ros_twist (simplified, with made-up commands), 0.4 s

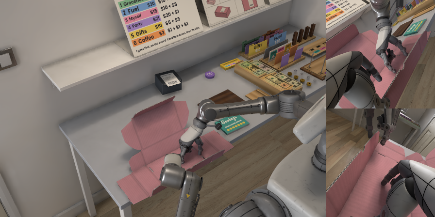R 620 -65 18, -16 1 -99, 14 99 -1, 51, tips 11 6 134, 16 98 135, 7 47 79, -11 44 70. L 554 77 79, 22 -17 -96, -76 59 -28, 24, tips 14 -25 133, 16 -83 135, 7 -47 80, -11 -43 72. Base. Camera -199 664 1198, 63 -45 -63, -60 -80 -3

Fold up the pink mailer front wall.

right_twist: {linear: {x: 0.000, y: 0.000, z: -0.003}, angular: {x: 0.00, y: 0.00, z: 0.00}}
right_gripper: {position: 0.049}
right_thumb: {thumb_x: 0.000, thumb_y: 0.000, thumb_z: 0.000}
right_index: {index_x: 0.000, index_y: 0.000, index_z: 0.000}
right_middle: {middle_x: 0.000, middle_y: 0.000, middle_z: 0.000}
right_ring: {ring_x: 0.000, ring_y: 0.000, ring_z: 0.000}
left_twist: {linear: {x: -0.014, y: 0.095, z: 0.024}, angular: {x: 0.03, y: 0.01, z: -0.66}}
left_gripper: {position: 0.029}
left_thumb: {thumb_x: -0.003, thumb_y: 0.010, thumb_z: -0.001}
left_index: {index_x: 0.000, index_y: 0.000, index_z: 0.000}
left_middle: {middle_x: 0.000, middle_y: 0.000, middle_z: 0.000}
left_ring: {ring_x: 0.000, ring_y: 0.000, ring_z: 0.000}
cmd_vel: {linear: {x: 0.000, y: 0.000}, angular: {z: 0.000}}
